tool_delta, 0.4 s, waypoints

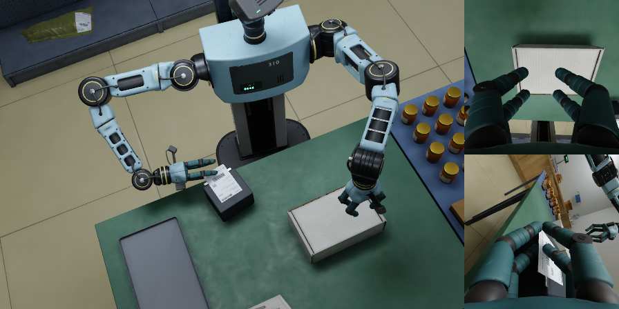R -240 1505 823, 96 16 21, 23 -91 -35, 0, tips 19 -6 132, 19 8 132, -19 9 131, -19 -8 131. L 192 1376 615, 2 100 -2, -92 1 -40, 35, tips 18 26 131, 19 -26 131, -19 -25 131, -19 25 131. Base. Camera 2368, -10 86 50, 99 12 0

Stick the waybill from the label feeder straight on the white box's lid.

R511535497502500506501t499505498i500494497m500495497r500505497 L500500500500500500501i500500500m500500500r500500500 B500500500
